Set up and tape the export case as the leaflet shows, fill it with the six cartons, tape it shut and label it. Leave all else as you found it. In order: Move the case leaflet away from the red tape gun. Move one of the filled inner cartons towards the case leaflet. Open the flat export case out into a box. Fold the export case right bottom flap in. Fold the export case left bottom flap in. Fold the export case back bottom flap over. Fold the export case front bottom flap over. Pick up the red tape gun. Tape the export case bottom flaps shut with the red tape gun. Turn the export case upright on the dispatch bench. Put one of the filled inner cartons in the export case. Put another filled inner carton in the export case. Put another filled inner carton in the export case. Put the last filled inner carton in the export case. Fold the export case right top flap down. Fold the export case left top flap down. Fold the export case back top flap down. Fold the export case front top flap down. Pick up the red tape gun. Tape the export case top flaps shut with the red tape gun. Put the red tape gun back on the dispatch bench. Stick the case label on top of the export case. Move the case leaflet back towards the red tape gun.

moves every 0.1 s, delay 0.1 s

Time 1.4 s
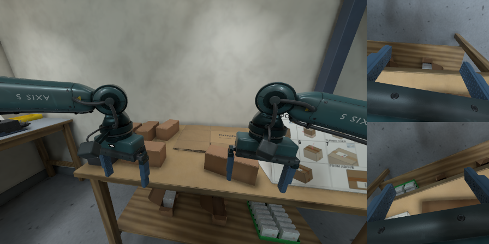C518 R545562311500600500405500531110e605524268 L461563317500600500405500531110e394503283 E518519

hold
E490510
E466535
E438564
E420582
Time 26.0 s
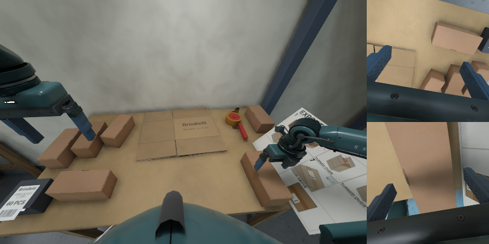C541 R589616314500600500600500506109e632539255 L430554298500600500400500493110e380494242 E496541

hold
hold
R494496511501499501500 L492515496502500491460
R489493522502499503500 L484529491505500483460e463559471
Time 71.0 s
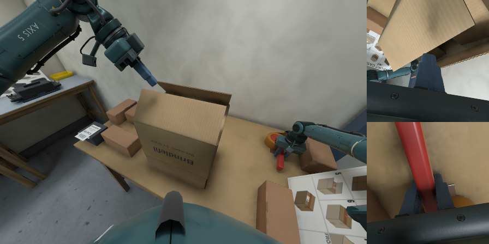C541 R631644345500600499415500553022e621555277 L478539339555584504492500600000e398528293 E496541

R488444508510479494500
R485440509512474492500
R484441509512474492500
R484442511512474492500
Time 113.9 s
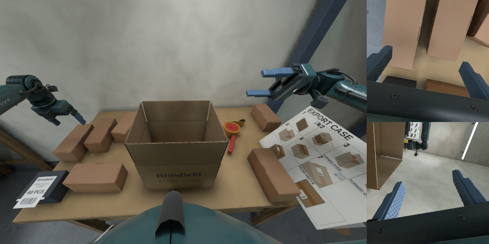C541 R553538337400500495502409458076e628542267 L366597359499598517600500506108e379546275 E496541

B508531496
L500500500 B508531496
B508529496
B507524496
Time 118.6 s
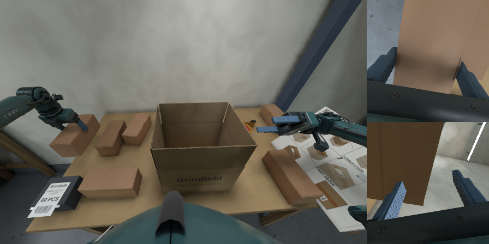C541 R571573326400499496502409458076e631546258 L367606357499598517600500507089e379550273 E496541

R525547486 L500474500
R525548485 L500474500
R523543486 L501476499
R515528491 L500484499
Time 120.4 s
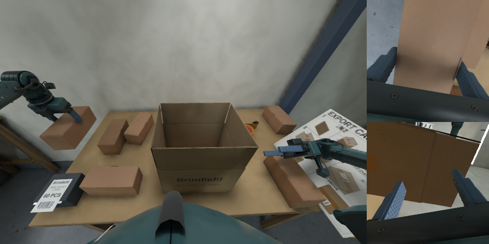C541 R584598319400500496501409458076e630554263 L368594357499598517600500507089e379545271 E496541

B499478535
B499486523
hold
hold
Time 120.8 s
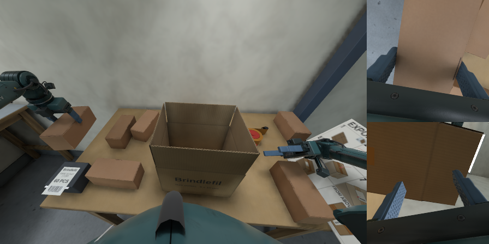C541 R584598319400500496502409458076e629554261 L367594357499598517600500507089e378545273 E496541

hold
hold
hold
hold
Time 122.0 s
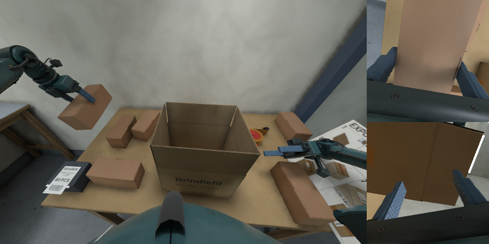C541 R584598319400500496501409458076e629554261 L390572371521591536597483486089e381541277 E496541

L544454522513509489500
L542454520513508490500
L542453519513508490500
L541452517512508490500
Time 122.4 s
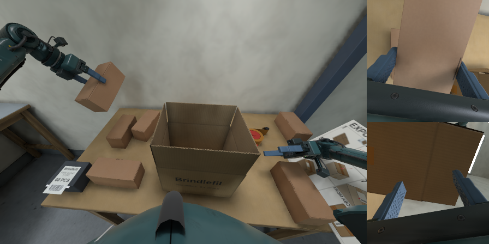C541 R584598319400500496501409458076e629554261 L408554380539578548591473470089e386538283 E496541

L541452516512507489500
L540452514513507489500
L540451512513507489500
L541447511513506489500
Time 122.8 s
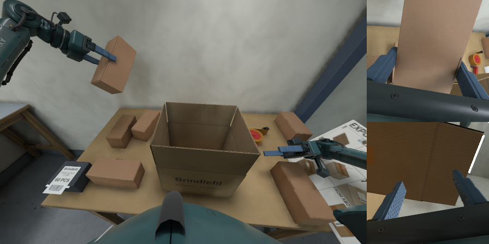C541 R584598319400500496501409458076e629554261 L428532388558559556581465453089e394534290 E496541

L542446510512505489500
L541446508512505488500
L538448506512505488500
L536447505512504487500
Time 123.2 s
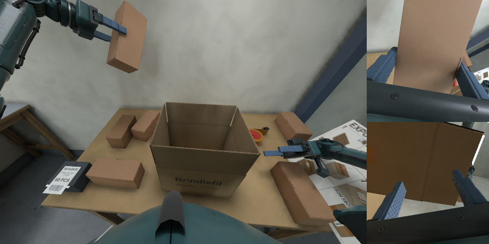C541 R584598319400500496502409458076e629554261 L443513391569542559572462442089e401530294 E496541

L536447504511503487500
L536445503511502487500
L536443502511502487500
L536441500510502486500
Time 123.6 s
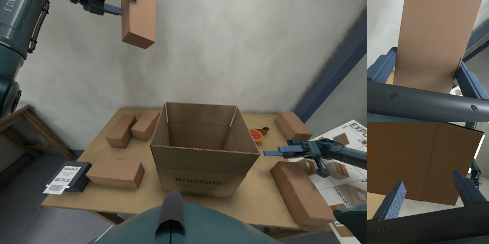C541 R584598319400500496502409458076e629554261 L458491394577520561563459434089e409524298 E496541

L535443499509501486500
L533444499508499485500
L531447499507498486500
L532447498505498485500
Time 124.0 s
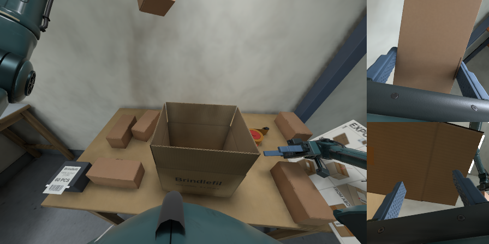C541 R584598319400500496502409458076e629554261 L474465394578494562553455428089e424514301 E496541

L535446497504497484500
L536450496502496485500
L536458496499494486500
L538470495495493488500
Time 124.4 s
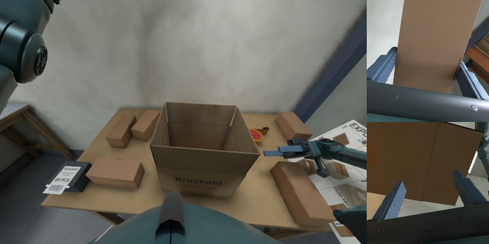C541 R584598319400500496502409458076e629554261 L487447393573479565548447430089e434506300 E496541

L542481494491493490500
L544497492487493495500
L545513489484493499500
L543528485483494504500
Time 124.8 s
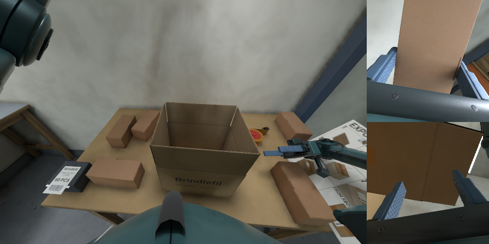C541 R584598319400500496502409458076e629554261 L505442391562484577549432446089e445499296 E496541

L538537482482496507500
L534545479482497509500
L531548476483498510500
L526549475484499512500
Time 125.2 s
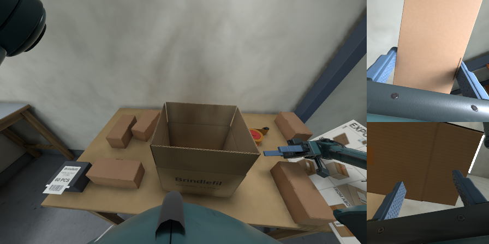C541 R584598319400500496502409458076e629554261 L521458382557512582561427468089e446495294 E496541

L523549472484500513500
L521552468484501514500
L519554465485502515500
L515553465486503515500
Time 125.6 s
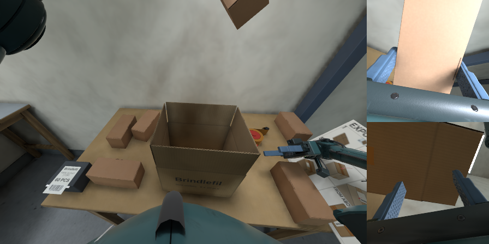C541 R584598319400500496502409458076e629554261 L531483368550546573577437487089e447495293 E496541

L512549467487503514500
L509549466487504514500
L507550463487504514500
L504552461486505514500
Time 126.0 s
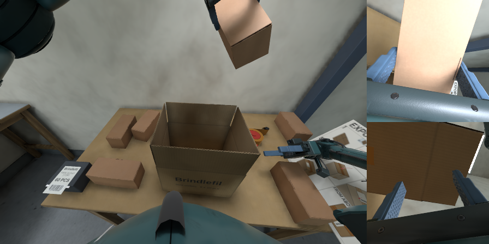C541 R584598319400500496502409458076e629554261 L535505353541569559588453493089e448496294 E496541

L503553460486505515500
L501553459487506515500
L500551459487506515500
L498550460487506515500
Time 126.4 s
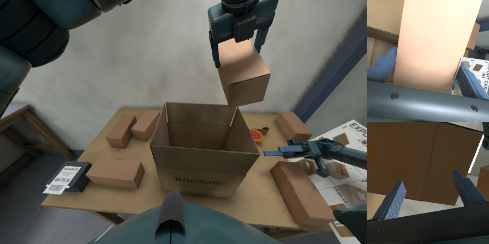C541 R584598319400500496502409458076e629554261 L536524338530585544595470493089e449499296 E496541

L498545463488506514500
L499528476493504508500
L499509491498501503500
hold
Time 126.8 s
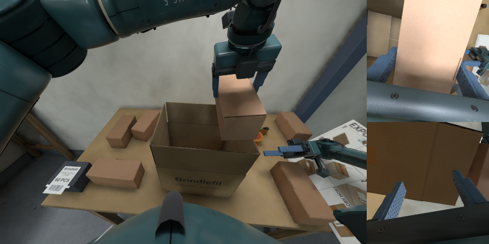C541 R584598319400500496502409458076e629554261 L535540326518594530598485490089e452503298 E496541

hold
hold
hold
L498515499
L496531498500499499500
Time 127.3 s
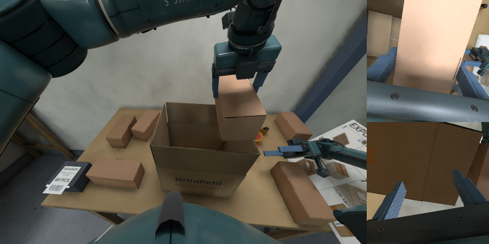C541 R584598319400500496502409458076e629554261 L535542326518594530598485490089e452504299 E496541

L495532493
L497521488499500500500
L499523490496500501500
L500532497492500501500
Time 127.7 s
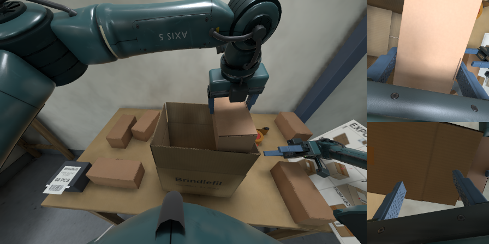C541 R584598319400500496502409458076e629554261 L534553323518594529598484491089e449508300 E496541

L500542505491500500500
L500548509492500500500
L501552507495500500500
L501554504498500500500
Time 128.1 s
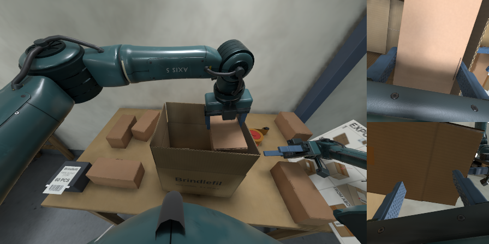C541 R584598319400500496501409458076e629554261 L534572325517597517599484493089e450518304 E496541

L501554502
L501555500
L502554499
L502555499499500500500
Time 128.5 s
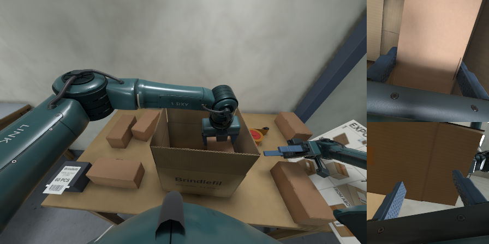C541 R584598319400500496501409458076e629554261 L535596326517597517599484493089e451530306 E496541

L501550500
L501546499
L502538500
L504532499
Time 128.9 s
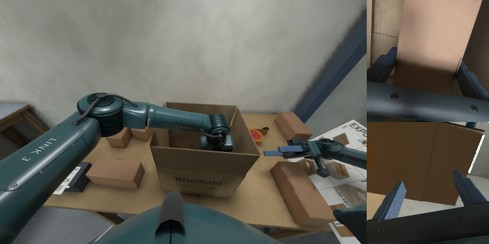C541 R584598319400500496501409458076e629554261 L536619326516597516599485493089e455545306 E496541

L505526499
L505519499
L503511500
hold
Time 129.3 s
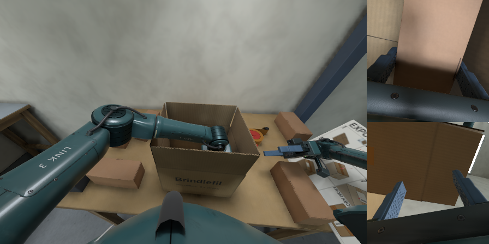C541 R584598319400500496501409458076e629554261 L538627326516597517599485493089e458550305 E496541

hold
hold
L500499500500500500500
hold
hold
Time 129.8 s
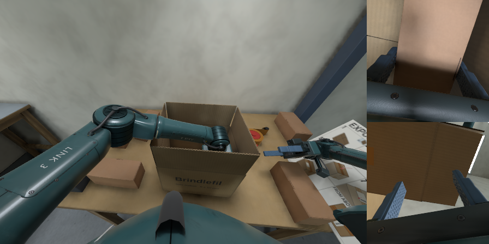C541 R584598319400500496502409458076e629554261 L538627326515597517599486493088e459549305 E496541

hold
L500498500
hold
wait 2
L500498500500500500512
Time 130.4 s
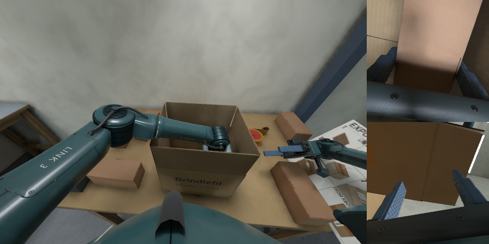C541 R584598319400500496502409458076e629554261 L538627326515597517599486493088e459549305 E496541

L500500500
hold
hold
hold
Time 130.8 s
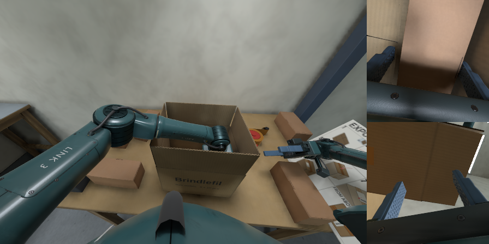C541 R584598319400500496502409458076e629554261 L538627326515597517599486493101e459549305 E496541

L498494498499500499500
L496482496
L494470495499500499500
L494462496
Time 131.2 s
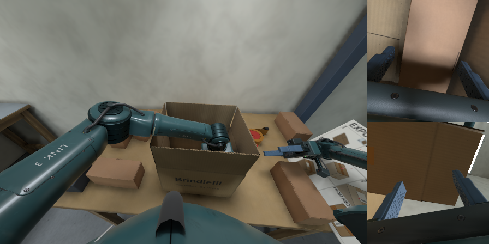C541 R584598319400500496502409458076e629554261 L536621324516597516599485494100e455546306 E496541

L496453499
L496445501
L496439502
L496438502
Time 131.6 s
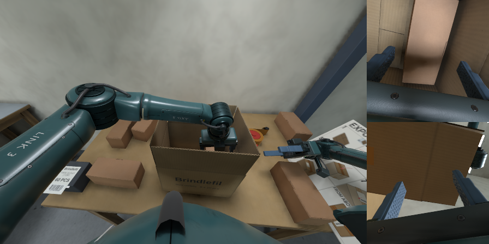C541 R584598319400500496502409458076e629554261 L535601324516597516599484494100e452537307 E496541

L496437502
L496438502
L497437502
L497439501
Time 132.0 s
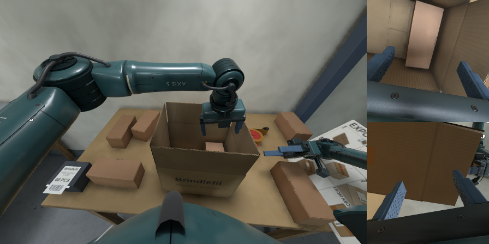C541 R584598319400500496502409458076e629554261 L533575325517597516599484494100e449524306 E496541

L497454501501500500500
L498478501
hold
hold
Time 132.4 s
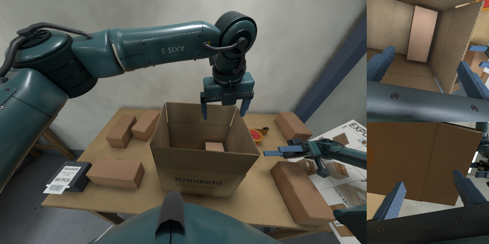C541 R584598319400500496502409458076e629554261 L532559326517597517599484493100e449515303 E496541

hold
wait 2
L500501500
hold
hold
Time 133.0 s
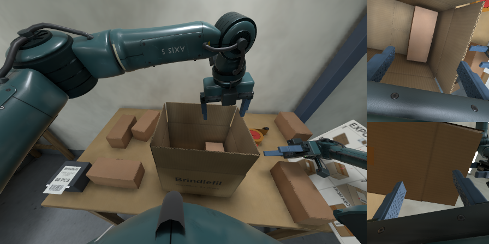C541 R584598319400500496502409458076e629554261 L532560326516597517599484493100e449515303 E496541

hold
B500502498
B501508493
L499500500 B502516487
B502524481
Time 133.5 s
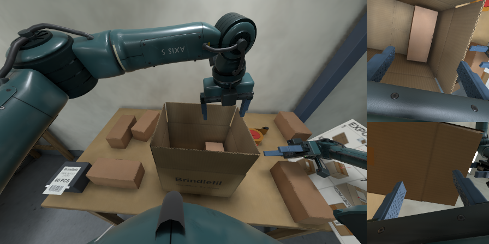C541 R584598319400500496502409458076e628554260 L532560326516597517599485493100e448515304 E496541

B503529477
B503532474
B503532474
B503530475
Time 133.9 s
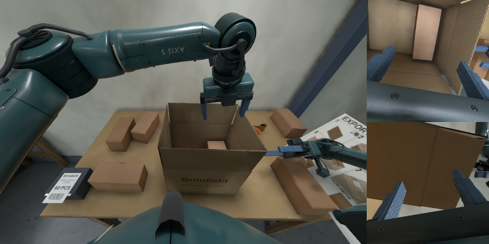C541 R584598319400500496502409458076e629554261 L532560326516597517599484493100e449515303 E496541

B503526478
B502520484
B501512490
hold
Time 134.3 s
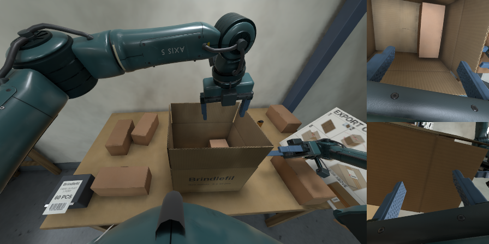C541 R584598319400500496501409458076e630554261 L532560326517597517599484493100e449515303 E496541

hold
hold
hold
hold
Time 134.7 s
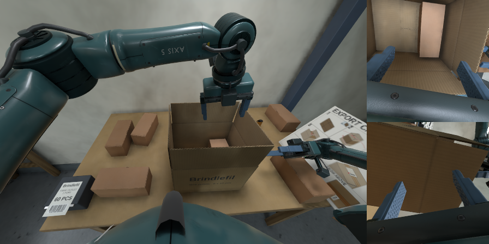C541 R584598319400500496502409458076e629554261 L532560326516597517599484493100e449515303 E496541

hold
hold
L478498508500499501500
L456496517
